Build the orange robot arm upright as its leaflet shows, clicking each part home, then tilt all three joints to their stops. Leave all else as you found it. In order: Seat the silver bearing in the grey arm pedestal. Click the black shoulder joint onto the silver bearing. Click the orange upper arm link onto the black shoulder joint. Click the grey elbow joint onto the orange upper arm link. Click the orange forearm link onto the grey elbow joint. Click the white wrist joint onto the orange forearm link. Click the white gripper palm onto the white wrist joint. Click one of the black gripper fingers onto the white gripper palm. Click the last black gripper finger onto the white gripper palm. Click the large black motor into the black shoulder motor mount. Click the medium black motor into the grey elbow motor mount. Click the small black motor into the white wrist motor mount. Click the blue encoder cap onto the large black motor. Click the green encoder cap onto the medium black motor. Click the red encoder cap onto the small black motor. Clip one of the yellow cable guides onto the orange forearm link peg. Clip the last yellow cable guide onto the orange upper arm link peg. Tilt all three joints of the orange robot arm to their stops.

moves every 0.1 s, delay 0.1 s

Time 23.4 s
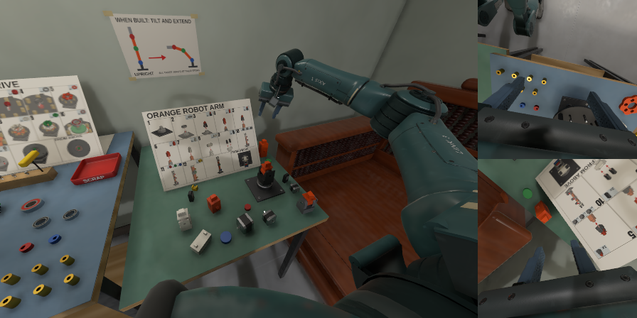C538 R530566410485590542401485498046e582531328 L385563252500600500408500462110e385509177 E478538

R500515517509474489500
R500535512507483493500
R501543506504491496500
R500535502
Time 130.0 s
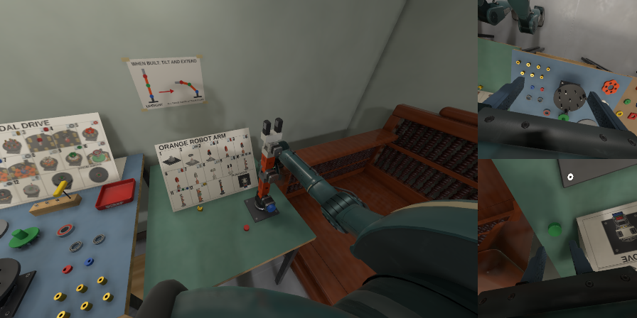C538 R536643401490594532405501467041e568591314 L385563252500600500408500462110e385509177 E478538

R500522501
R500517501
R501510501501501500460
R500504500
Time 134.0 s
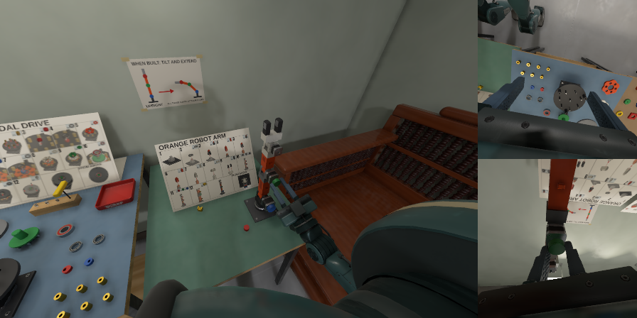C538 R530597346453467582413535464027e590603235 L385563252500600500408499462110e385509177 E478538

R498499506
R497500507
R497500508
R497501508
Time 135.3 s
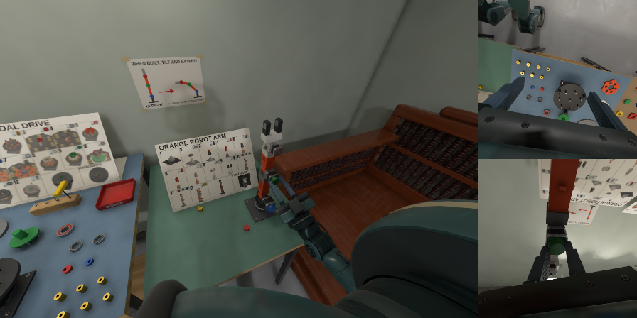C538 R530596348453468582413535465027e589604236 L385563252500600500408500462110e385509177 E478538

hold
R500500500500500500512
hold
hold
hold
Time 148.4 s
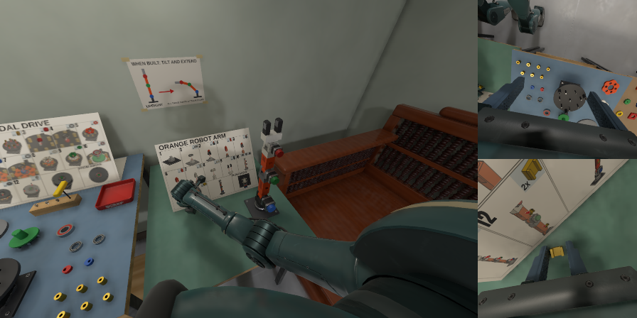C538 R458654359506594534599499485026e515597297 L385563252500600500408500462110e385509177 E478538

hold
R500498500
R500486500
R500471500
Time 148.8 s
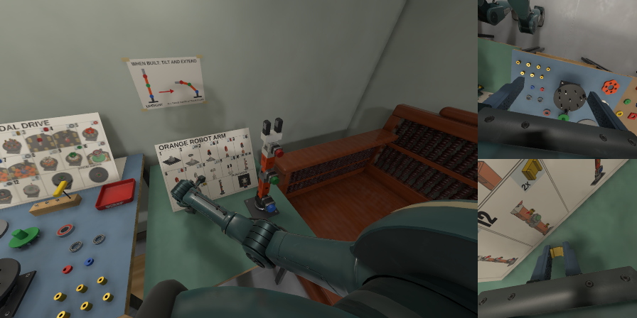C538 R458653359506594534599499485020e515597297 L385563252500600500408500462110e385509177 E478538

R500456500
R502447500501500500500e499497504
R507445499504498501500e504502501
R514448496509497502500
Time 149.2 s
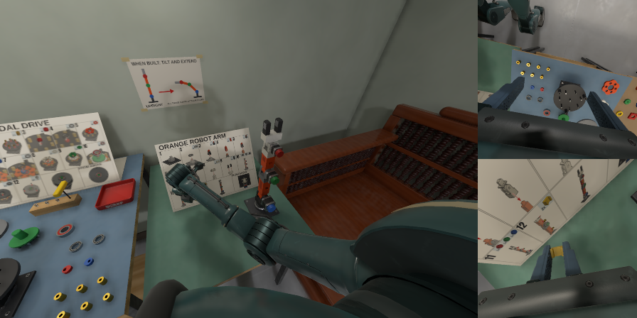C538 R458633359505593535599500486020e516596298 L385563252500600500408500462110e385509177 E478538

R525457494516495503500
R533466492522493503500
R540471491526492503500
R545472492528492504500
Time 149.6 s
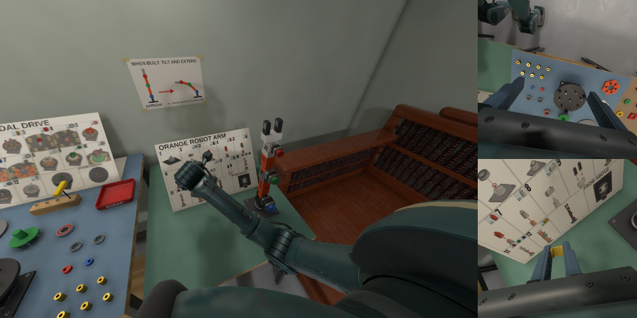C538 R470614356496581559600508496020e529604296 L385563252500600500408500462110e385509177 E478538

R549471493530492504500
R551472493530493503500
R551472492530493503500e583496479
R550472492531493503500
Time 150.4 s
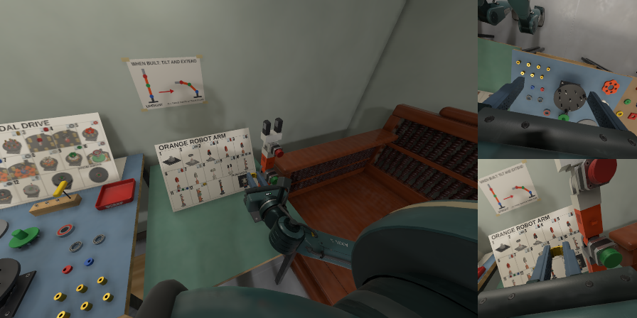C538 R514590348472503596596507528020e598598279 L385563252500600500408500462110e385509177 E478538

R538486502527494503500
R524496510520495502500
R513502512512498501500
R505502507
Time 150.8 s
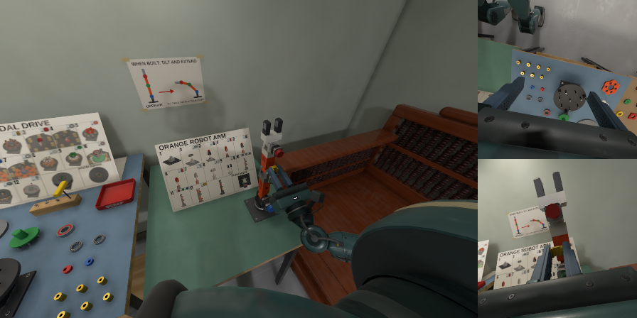C538 R529585351464469588593499538020e615581275 L385563252500600500408500462110e385509177 E478538

R501501503
R499500501500500500500
hold
hold
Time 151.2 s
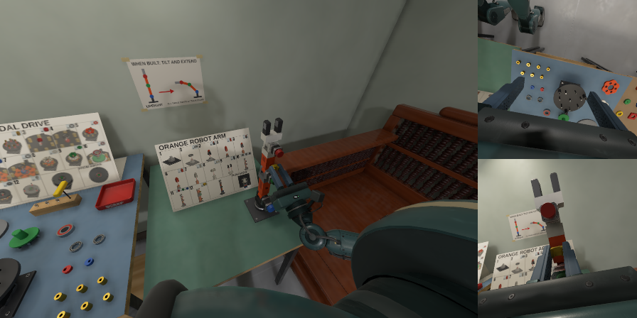C538 R529585352464467587593498537020e614582275 L385563252500600500408500462110e385509177 E478538

hold
R499500503499499500500
R498500507
R497500508
R497501507
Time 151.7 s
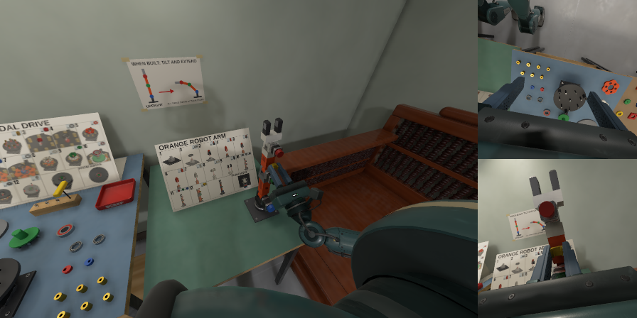C538 R528585354464468587592499538020e614582276 L385563252500600500408500462110e385509177 E478538

R497501506
R497500506500499500500
R497500508
R497500508
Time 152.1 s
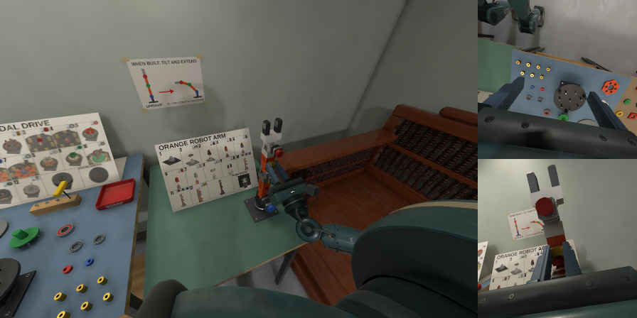C538 R527585357463467587592499539020e613584277 L385563252500600500408499462110e385509177 E478538

R497500508
R497501509
hold
hold
R499501503
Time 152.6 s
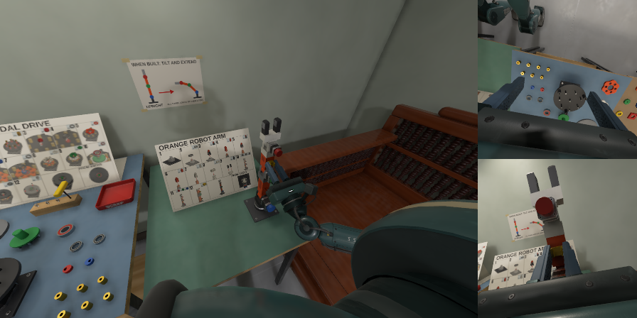C538 R527585358463467587592499538020e612585278 L385563252499600500408500462110e385509177 E478538

R500501499
R500500498
hold
hold
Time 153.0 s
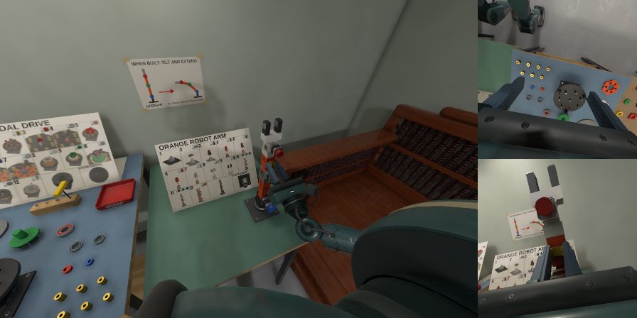C538 R527585356463467587592499538020e612584277 L385563252500600500408499462110e385509177 E478538

hold
hold
R500500499499500500511
hold
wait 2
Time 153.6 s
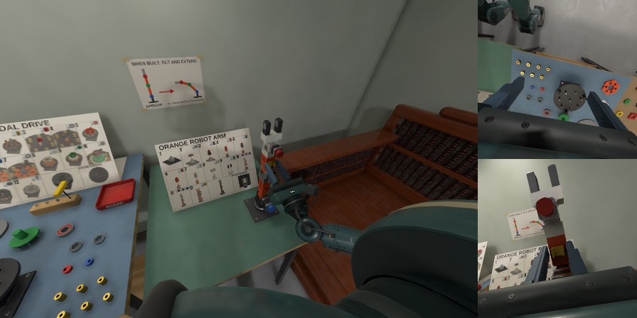C538 R527585356464468587592499538031e612584277 L385563252500600500408500462110e385509177 E478538

R503501493
R509501479e511485496
R518492474501501500500
R528477478501503500500
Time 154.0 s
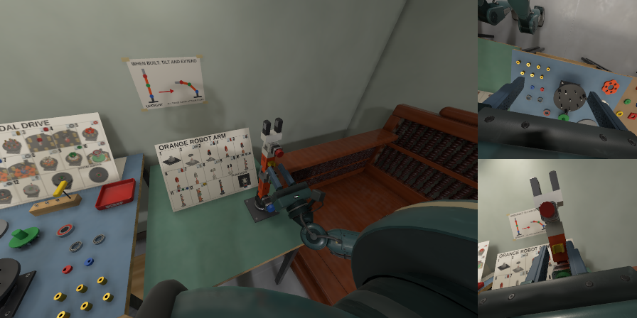C538 R530585350464468588592499538031e615581276 L385563252500600500408500462110e385509177 E478538

R530471488500505500500
R526475500500505500500
R525478508501505500500
R523480511501505501500
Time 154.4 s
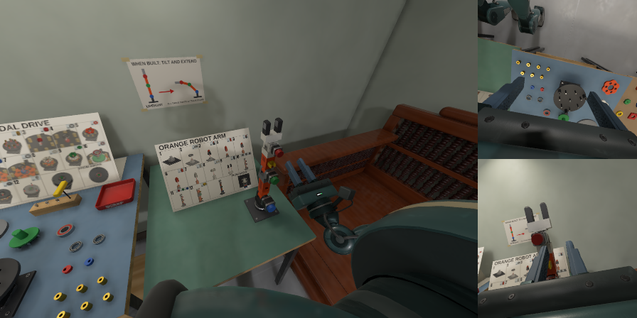C538 R542574347469468590595499532031e623559280 L385563252500600500408500462110e385509177 E478538

R524480513500505501500e484431543
R528479516500505500500e477427538
R532477518501507500500e478437521
R539475522501508501500
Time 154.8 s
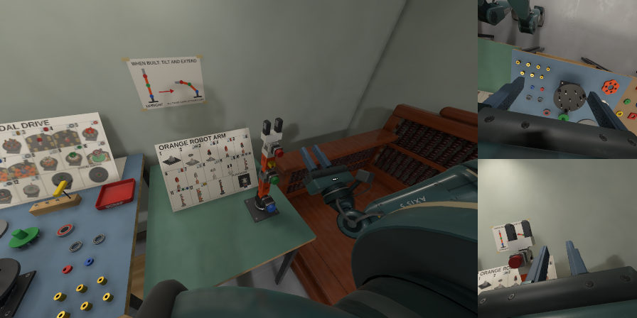C538 R554565353475468591597498526031e617529297 L385563252500600500408499462110e385509177 E478538

R543473526500508501500
R544471531500509500500
R541472535500510500500e488466489
R531475541500510501500e492481494
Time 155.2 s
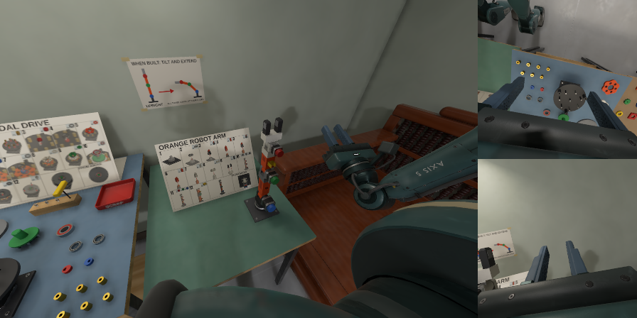C538 R572553365486468594599498514031e609506297 L385563252500600500408500462110e385509177 E478538

R521478548500509500500e497494499
R511484541500507500500e499502503
R505490530500506501500e500505505
R502495517
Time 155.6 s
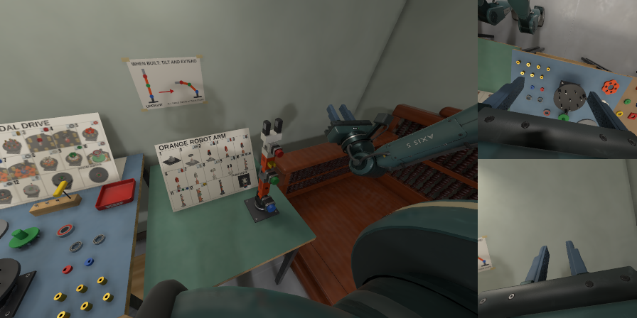C538 R579545383497467595600499503031e607501296 L385563252500600500408500462110e385509177 E478538

hold
hold
hold
hold
B499500496
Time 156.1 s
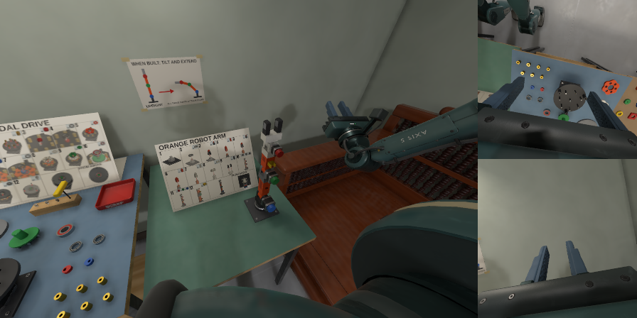C538 R580545386499468595600499501031e607503297 L385563252500600500408500462110e385509177 E478538

B499500488
B500501478
B500502469
B500502461
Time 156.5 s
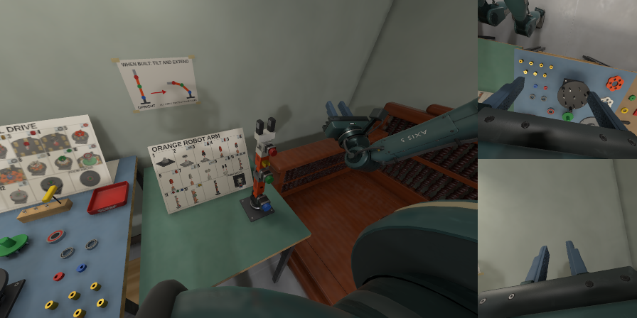C538 R580545386499468595600499501031e606503298 L385563252500600500408499462110e386509175 E478538

B499502454
B499502447
B499503439
B500504434
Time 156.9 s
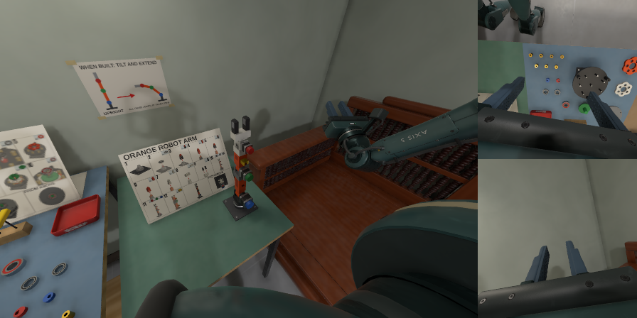C538 R580545386499468595600499501031e605503300 L385563252500600500408499462110e386509174 E478538

B500504429
B499504426
B499503422
B499504420
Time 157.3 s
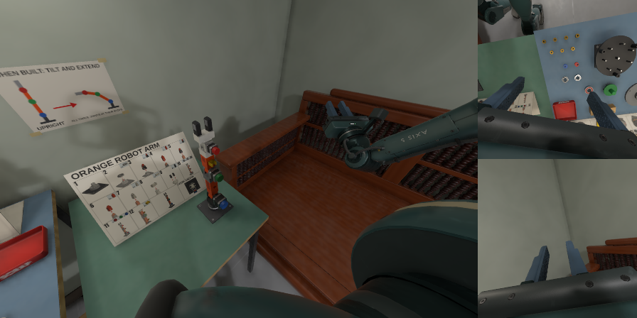C538 R580545386499468595600499501031e605503300 L385563252500600499408499462110e387509173 E478538

B499504421
B499504421
B500504423
B500504424
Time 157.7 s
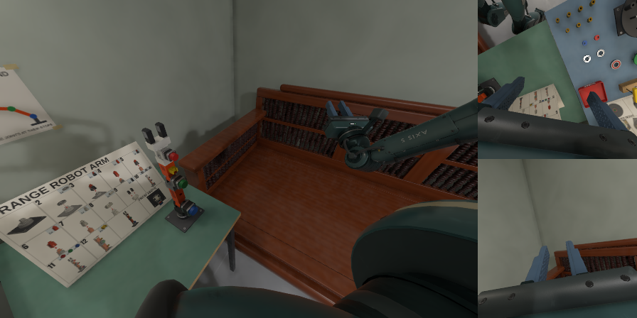C538 R580545386499468595600499501031e605503301 L385563252500600499408499462110e387509173 E478538

B499503430
B499503434
B499503440
B499503446
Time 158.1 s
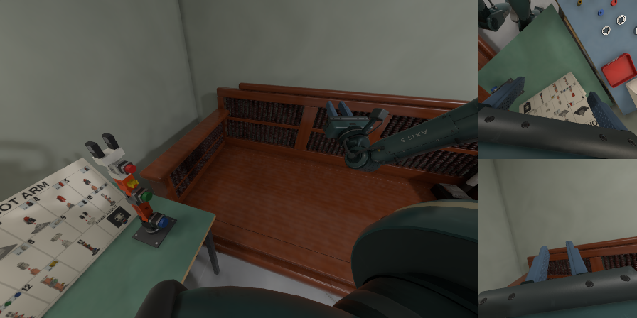C538 R580545386499468595600499501031e605503300 L385563252500600499408499462110e386509174 E478538

B500502453
B500502462
B500502469
B500501478
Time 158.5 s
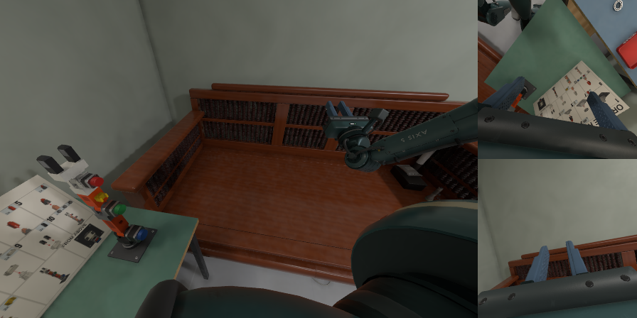C538 R580545386499468595600499501031e606503298 L385563252500600499408499462110e385509175 E478538

B500500487
hold
hold
hold
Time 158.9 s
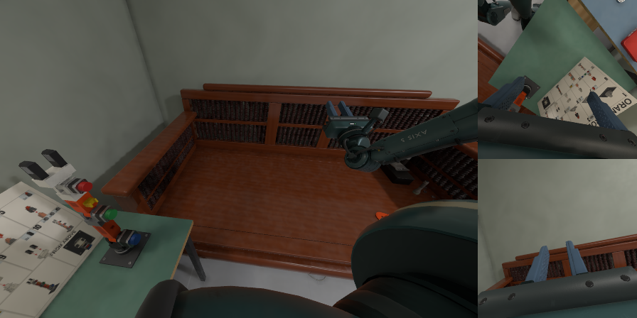C538 R580545386499468595600499501031e607503297 L385563252500600500408499462110e385509177 E478538

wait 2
E503500
E519499
E546497
E578495
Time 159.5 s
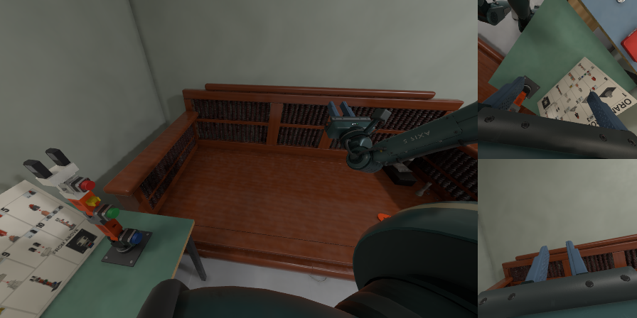C538 R583545384501468595600499499031e608503295 L386563254500600500407500464110e384509179 E479538

E608493
E632491
E646490
E649490
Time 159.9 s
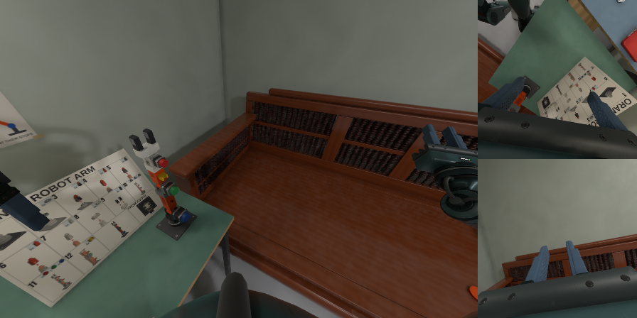C536 R637545337539468586591499458031e625503245 L405563298500600500400500505110e372510230 E503537

E640490
E622491
E596493
E563496
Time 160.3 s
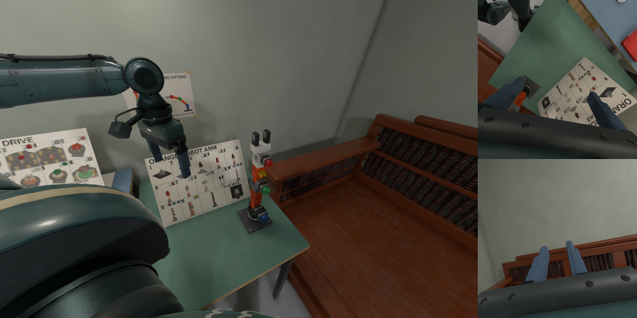C534 R673546236582468547549499413031e609504169 L462564341500600500422500562110e396511305 E539534

hold
hold
hold
hold
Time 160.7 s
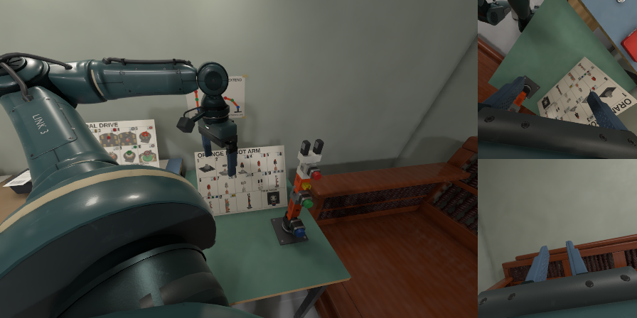C533 R671546199590468528529499404031e593504147 L486565347500600500437500578110e414511325 E551533

hold
hold
L499500502501500499460
L495501513505502495460
L490503526511505490460
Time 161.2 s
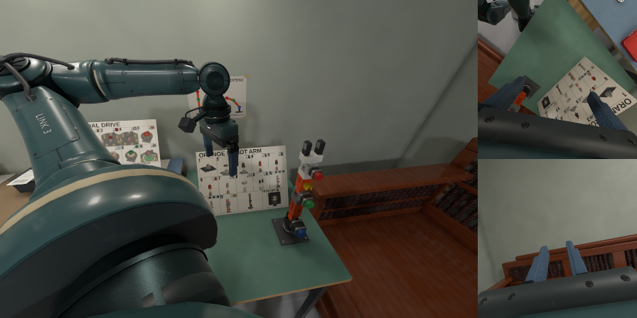C533 R670546198590468528529499404031e593504147 L487565347500600501437499578108e414511325 E552533

L486504538516507486460
L483503545519509483460
L481502549521510481460
L481501549521509482460
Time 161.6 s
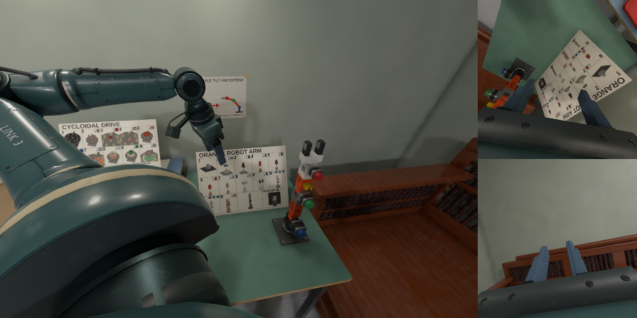C533 R670546198590468528529499404031e593504147 L481566363521595521445494583072e404515313 E552533

L481501550520509484464
L482501549518508487500
L482501549517508490500
L482500549515508493500
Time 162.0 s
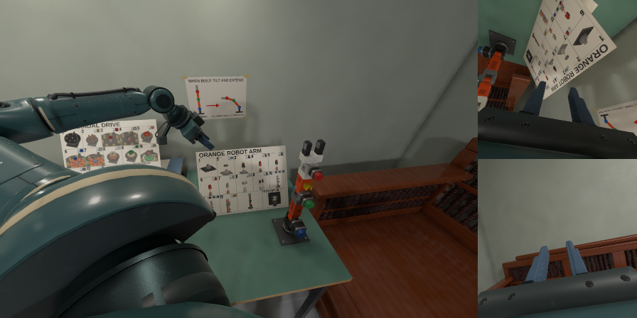C533 R670546198590468528529499404031e593504147 L473567384547578542454481587036e397524304 E552533

L482500549512507496500
L483501549510507500500
L485501549509506504500
L485502549507505506500
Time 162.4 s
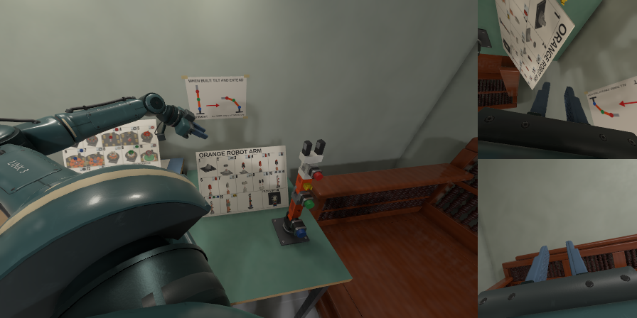C533 R670546198590468528529499404031e593504147 L465568406557566549464467587027e399535312 E552533

L485502549505504509500
L485501550505504511500
L486501550505504511500
L486501548504503511500
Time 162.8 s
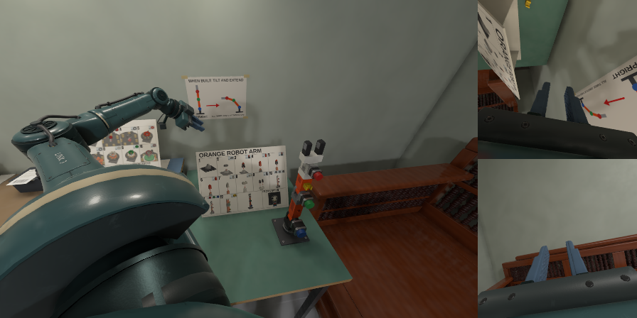C533 R670546198590468528529499404031e593504147 L458568427553569550476455586027e408538327 E552533

L489502538503502509500
L493502527502502506500
L497501513501501503500
hold
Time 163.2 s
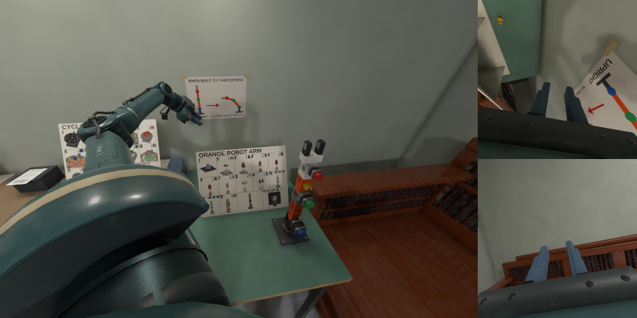C533 R670546198590468528529499404031e593504147 L453569444546573551486449585027e423540342 E552533

hold
hold
hold
R500503500 L500502500
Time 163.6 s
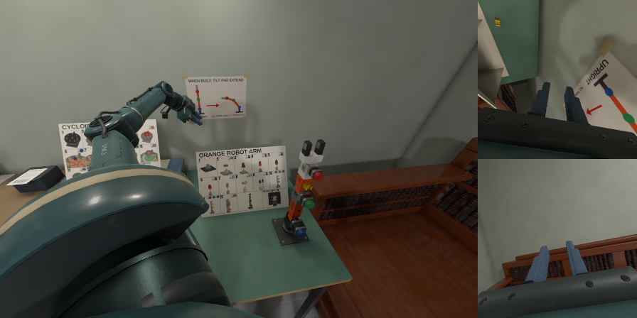C533 R670546198590468528529499404031e593504147 L453569445545573551487449585027e424540342 E552533

R500507500e500507500 L500507500e499507500
R500512500e499512500 L500513500e500514500
R500517500e499517500 L500517500e500519500
R500521500e500521500 L500520500e499520499
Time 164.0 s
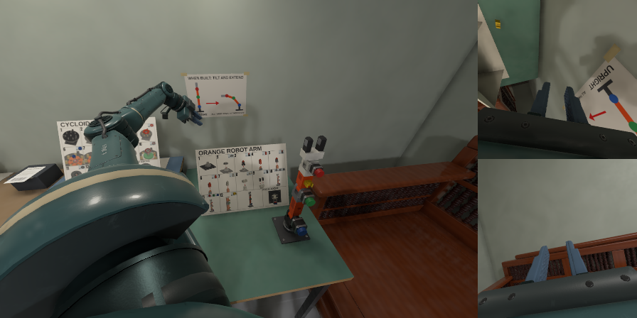C533 R670547198590468528529499404031e593503147 L452570445545573551487449585027e424539342 E552533

R500525500e502525499 L501525500e499521499
R500524500e502524499 L500525500e499521499
R500522500e501522500 L500522500e499520499
R500521500e501521500 L500520500e499520499
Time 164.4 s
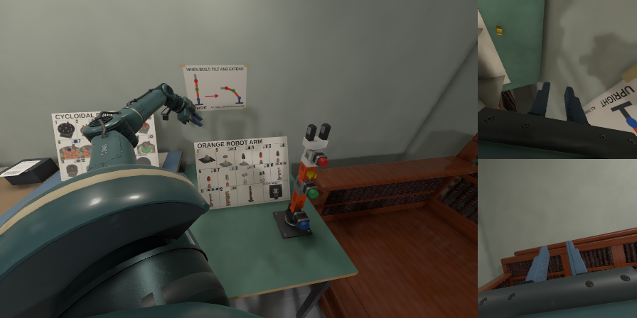C533 R670548198590468528529499404031e594505147 L453571445546573551487449585027e423539342 E552533

R500519500e500519500 L500519500e500520500
R500519500e500519500 L500519500e500520500
R500518500e500519500 L500519500e500519500
R500518500e500519500 L500518500e500519500
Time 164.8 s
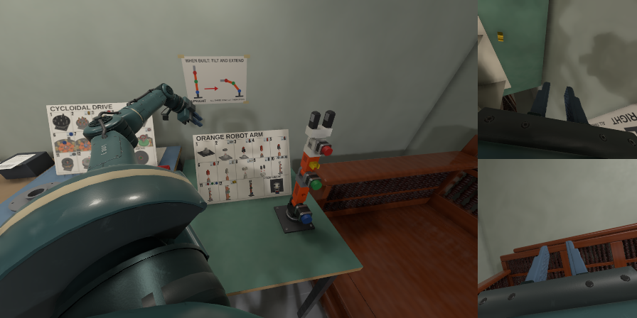C533 R670548198590468528529499404031e594505147 L453571445545573551487449585027e423539342 E552533

R500518500e499518500 L500518500e500519500
R500520500e500519500 L500519500e500519500
R500519500e500519500 L500519500e500519500
R500519500e500519500 L500519500e500519500
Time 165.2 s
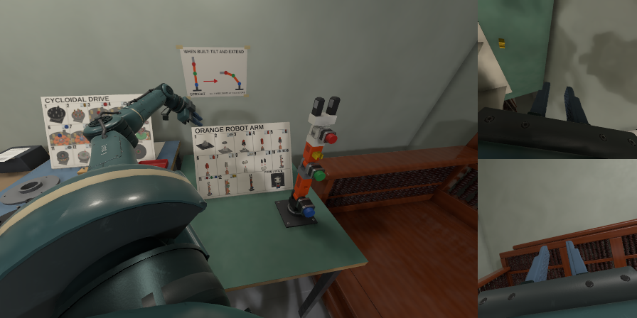C533 R670548198590468528529499404031e594505146 L453571445545573551487449585027e423539342 E552533

R500518500e500518501 L500519500e500519500
R500519500e500519500 L500519500e500519500
R500519500e500519500 L500519500e500519500
R500519500e500519500 L500519500e500519500
